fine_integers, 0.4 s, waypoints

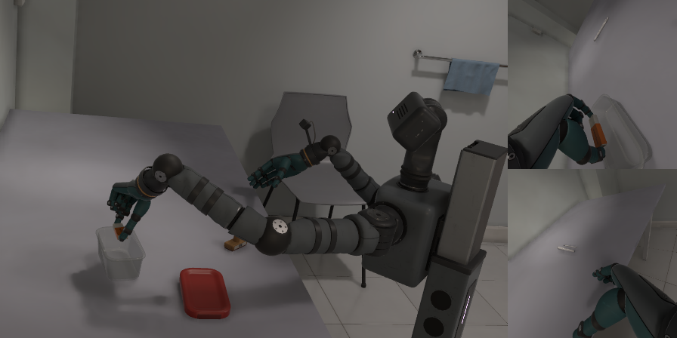R 510 -73 824, 16 81 -57, 90 -36 -26, 96, tips 15 -12 123, 21 106 124, 4 106 125, -13 107 122, -28 104 102. L 530 505 848, 22 30 -93, -82 57 -2, 39, tips 12 -8 124, 15 -80 125, 6 -45 63, -10 -43 56, -22 -42 51. Camera -399 1561 1535, 47 -81 -34, -83 -54 15
50950,-7339,82376,-19856,-11536,-7945,9600,1494,-1202,12307,2112,10563,12425,394,10631,12533,-1255,10666,12163,-2815,10435,10224,52955,50497,84838,-13022,24657,2316,3932,1152,-800,12441,1499,-7996,12530,640,-4469,6308,-994,-4289,5591,-2190,-4172,5074

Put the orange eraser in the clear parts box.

50938,-7315,82380,-19846,-11536,-7960,9600,1492,-1200,12307,2113,10562,12425,393,10631,12533,-1256,10666,12164,-2816,10434,10224,52811,50652,80316,-12840,24728,2173,2413,1350,-2100,12341,1593,-6854,12404,641,-4476,6308,-1005,-4312,5580,-2154,-4173,5065
